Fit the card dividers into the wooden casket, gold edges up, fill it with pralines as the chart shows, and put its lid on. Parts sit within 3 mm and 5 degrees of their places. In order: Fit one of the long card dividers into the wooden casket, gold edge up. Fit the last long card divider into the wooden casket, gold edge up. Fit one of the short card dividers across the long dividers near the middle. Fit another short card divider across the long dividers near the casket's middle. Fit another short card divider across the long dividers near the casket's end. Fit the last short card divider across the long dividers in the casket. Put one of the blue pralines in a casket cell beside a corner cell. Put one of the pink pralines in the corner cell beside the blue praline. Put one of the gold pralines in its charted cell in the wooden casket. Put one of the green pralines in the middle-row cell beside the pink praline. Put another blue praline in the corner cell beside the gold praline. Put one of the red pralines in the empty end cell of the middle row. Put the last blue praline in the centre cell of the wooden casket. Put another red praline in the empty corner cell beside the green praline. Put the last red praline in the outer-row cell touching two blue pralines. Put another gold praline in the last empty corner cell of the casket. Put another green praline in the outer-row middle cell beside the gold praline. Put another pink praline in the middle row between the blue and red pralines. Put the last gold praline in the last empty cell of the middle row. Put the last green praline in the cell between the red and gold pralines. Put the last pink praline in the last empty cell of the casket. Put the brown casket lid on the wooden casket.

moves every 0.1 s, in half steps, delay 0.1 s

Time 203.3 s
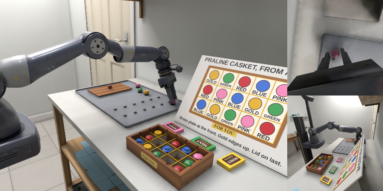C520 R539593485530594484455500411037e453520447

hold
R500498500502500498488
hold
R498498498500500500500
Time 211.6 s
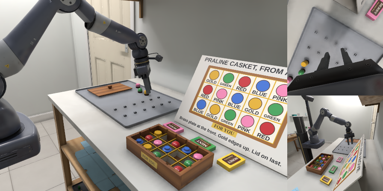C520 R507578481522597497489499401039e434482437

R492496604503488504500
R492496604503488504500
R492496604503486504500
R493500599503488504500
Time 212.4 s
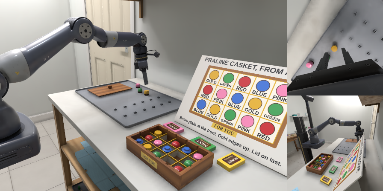C520 R504581520517599500505499400044e438509459

R500498500
hold
hold
hold
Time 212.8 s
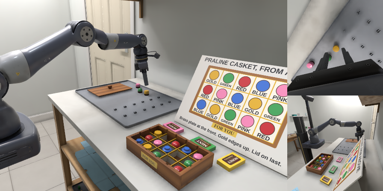C520 R505582521517599501506500400044e438511459

hold
R499498496
R499496496
hold
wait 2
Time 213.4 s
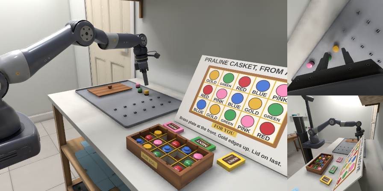C520 R505582521517599501506500400044e438510459

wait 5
R501526496502500500493
R505550495
R505552495
R504540497
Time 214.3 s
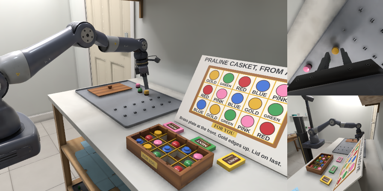C520 R505589521517599501505501400037e439512459

R502522498
R500506498
hold
R498498498500500500488
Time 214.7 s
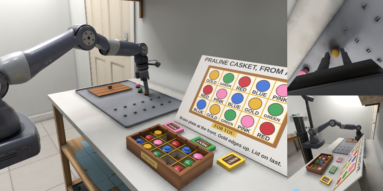C520 R506593520517599502505501400037e440514459

hold
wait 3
R500498498500500500497
hold
hold
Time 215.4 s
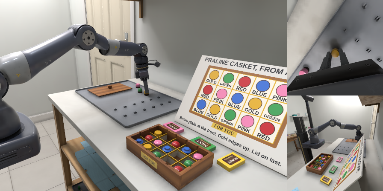C520 R506593521517599501505500400027e440514460

R500466492
R502436479
R508438446
R511466412500502500500
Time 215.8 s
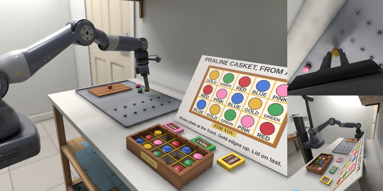C520 R506585518517598502506501400027e439510458

R514482393
R514490391498502500500
R513492389
R514494391500502500500
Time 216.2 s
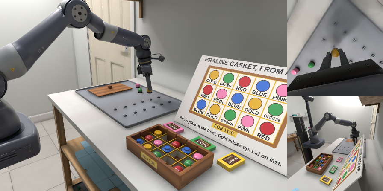C520 R509581495517599501504500400027e439493446

R513494389
R513494389500502500500
R513494389498502500500
R514494391498502500500
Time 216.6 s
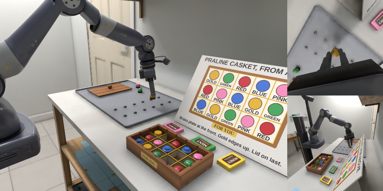C520 R512580471517598501503501400027e438483433

R514494391
R513492389500502500500
R513492389
R514494391498502500500
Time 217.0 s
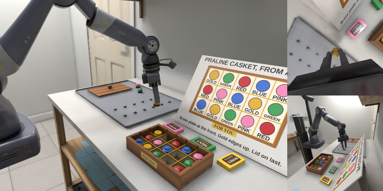C520 R515579447517599501502501400027e439477421

R514494391498502500500
R514494391500502500500
R512494392500502500500
R511494390
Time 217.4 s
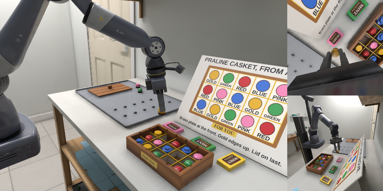C520 R519578424517599501500501400027e439475410

R514494391498502500500
R514494391498504500500
R513494389
R511494390
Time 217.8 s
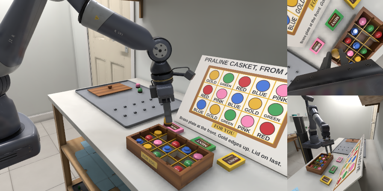C520 R522577400517599500499500400027e440474399

R512494392500502500500
R512498396
R509514421
R506526448
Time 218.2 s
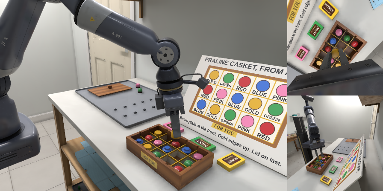C520 R525577377517599500498501400027e442476389

R503520475498502498500
hold
hold
R498498500500500500500
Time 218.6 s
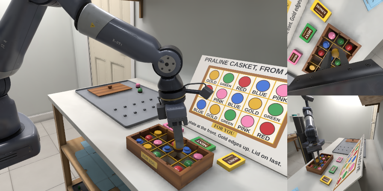C520 R525581373517599499497500400027e444479385

hold
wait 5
R499514504
R501528506
R501530506
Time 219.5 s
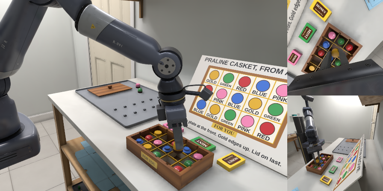C520 R525583373517599500497500400027e444479385

R500526502
R498526500
R498522500500500500503
R498512500
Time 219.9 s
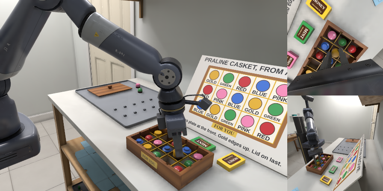C520 R526589374517599500497500400027e447482385

R498504500
hold
hold
hold
hold
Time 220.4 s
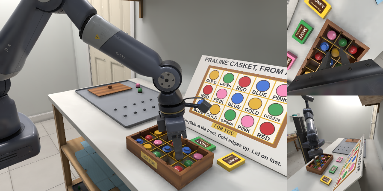C520 R526590374517599500497500400030e448483385

hold
hold
hold
R498500502
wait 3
R497466507
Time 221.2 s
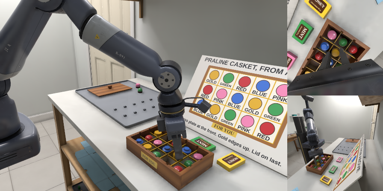C520 R526590374517599500497500400030e448483385

R496438519
R488446553500496498500
R482474587500492500503
R479488604500492500500
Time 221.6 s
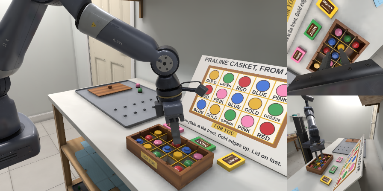C520 R524581382517599500499500400030e444478388

R480494606500492500500
R478498608502492500500
R478498608502492500500
R478498608500490500500
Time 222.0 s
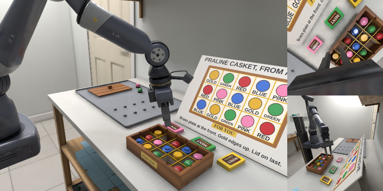C520 R519580405517599501505500400033e440474399

R478498608500490500503
R478498606502492500500
R478498608502492500504
R478498606502492500500
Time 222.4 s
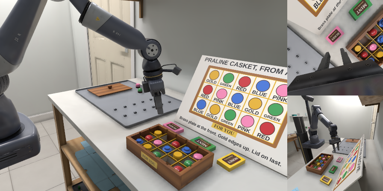C520 R515580429517598502512500401037e438473409

R478498606500492500500
R480498606500492500500
R480498608502490500500
R478498606502490502500
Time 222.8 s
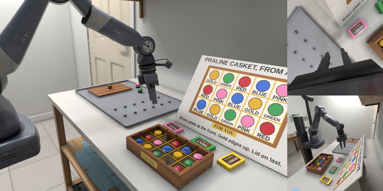C520 R511580452517598503518500402037e436475420

R478496606502492502504
R478498608500492500500
R478498606500492500500
R478498606502490500500
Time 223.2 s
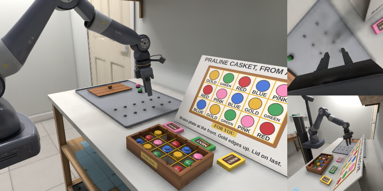C520 R506579476516599504524500403041e435479431

R478498606502490500500
R478498606502492500500
R479498604500492500503
R479496602500492500500
